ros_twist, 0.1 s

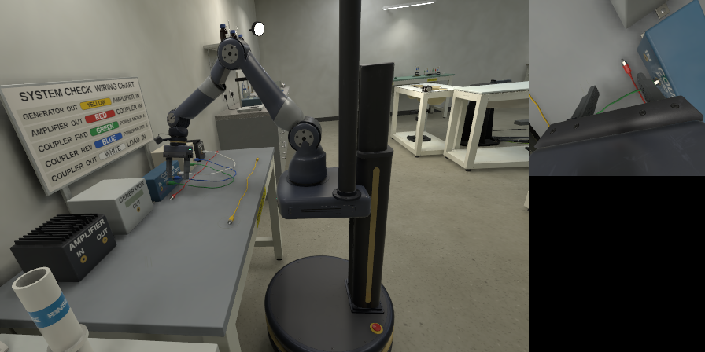R 571 21 88, 9 34 -94, 97 -26 0, 72. Base. Camera 80 922 444, 15 -91 -38, -99 -11 -10

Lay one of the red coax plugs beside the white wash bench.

twist: {linear: {x: 0.019, y: 0.038, z: -0.054}, angular: {x: -0.09, y: 0.03, z: 0.67}}
gripper: {position: 0.072}
cmd_vel: {linear: {x: 0.000, y: 0.000}, angular: {z: 0.00}}
